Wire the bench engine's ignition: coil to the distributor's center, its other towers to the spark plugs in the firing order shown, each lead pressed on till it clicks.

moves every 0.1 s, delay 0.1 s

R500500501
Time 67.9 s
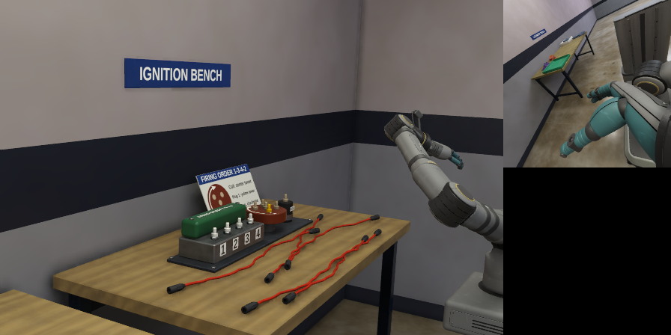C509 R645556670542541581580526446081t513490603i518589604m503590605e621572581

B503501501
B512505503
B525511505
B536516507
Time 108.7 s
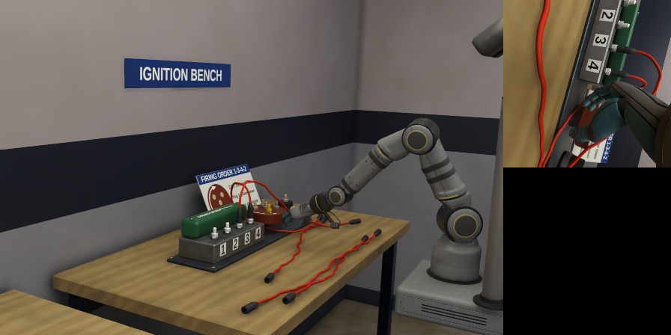C509 R541620709492565576400498491042t513512604i517567605m503567605e617537640

R541498545489521501500
R541498545489521502500
R541498545489521503500
R541498545489522503500
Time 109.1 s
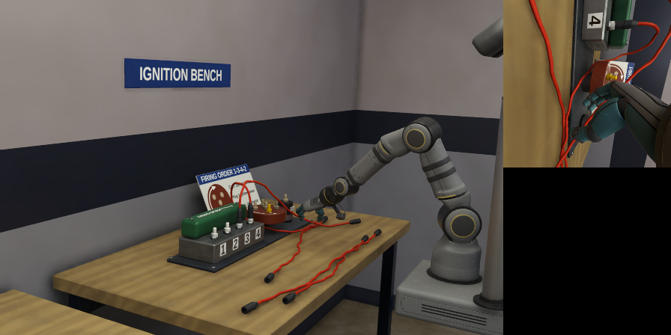C509 R555620724509575566401498516042t513512604i517567605m503567605e619537644

R541498546489522504500
R541497545490521504500
R542497546491521505500
R542498545491521506500
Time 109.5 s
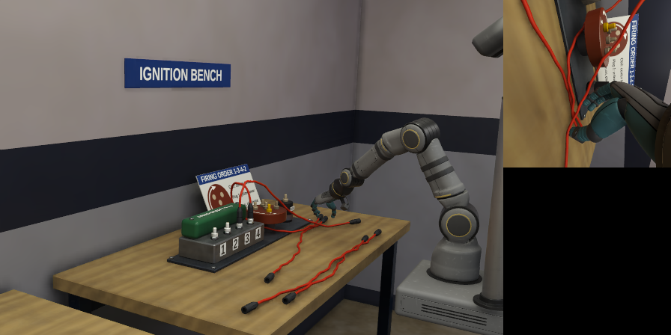C509 R569619740521583551409497542042t513512604i517567605m503567605e619538650

R541499545491522506500
R541499545492522507500
R541499545493522507500
R542501545493521508500
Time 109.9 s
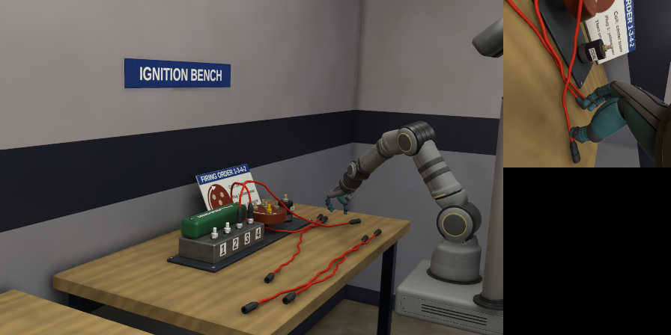C509 R583619756526590535424497565042t513512604i517567605m503567605e619541658

R541504544494521508500
R537510539495519508500
R530515532496516507500
R519512520498510504500
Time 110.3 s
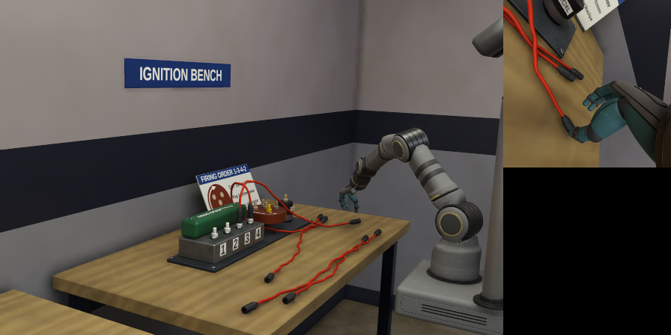C509 R597621771524595521442497582042t513512604i517567605m503567605e618547669

R509506510499505502500
hold
hold
hold
R499517500t500505500i500495500m500495500
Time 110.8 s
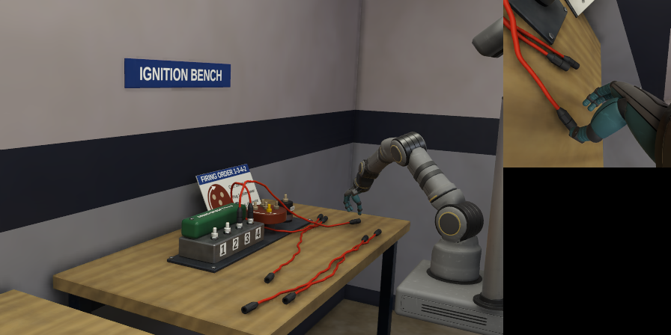C509 R600624775523596518448497585042t513512604i517567605m503567605e618551674

R498532501500499500500
R498533501i500495500m500495500
R499520501t500504500i500495500m500495500
R500508500t500504500i500495500m500495500
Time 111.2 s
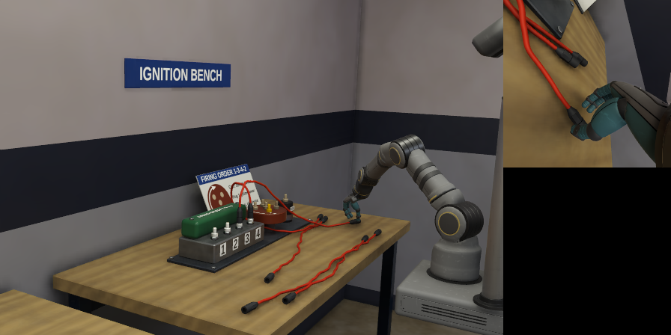C509 R600632775523596518447497585033t513516604i517562605m503562605e618553676

Rt500504500i500495500m500495500
Rt500504500i500495500m500495500
Rt500504500i500495500m500495500
Rt500504500i500495500m500495500
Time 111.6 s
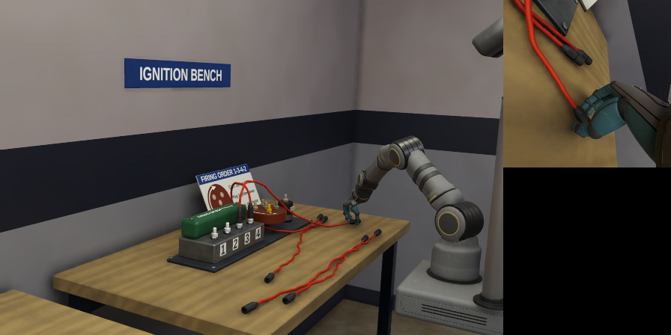C509 R600634775523596518447497585023t513521604i517556605m503556605e618554677

Rt500504500i500495500m500495500
Rt500504500i500495500m500495500
Rt500501500i500499500m500499500
Rt500508498i500495498m500498499
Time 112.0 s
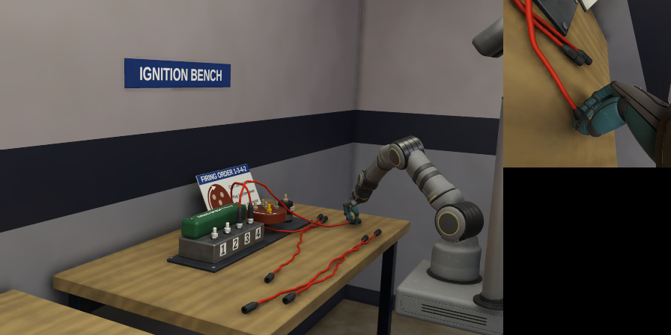C509 R600634775523596518447497585015t513524605i517551606m503551606e618554677

Rt501516495i500491496m500496498
Rt502521493i500487495m501494497
R499498500
R495486498498500503500t502520493i499487495m500493497
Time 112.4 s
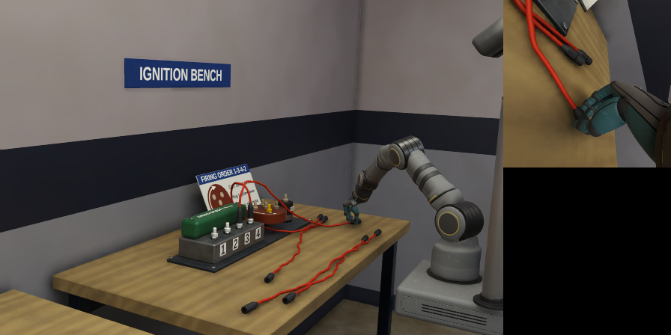C509 R600634775523596518447497585012t513525604i518550605m503550605e618554677

R490472497496501507500
R484460495493502512500
R480455494491503517500
R476454493490503520500
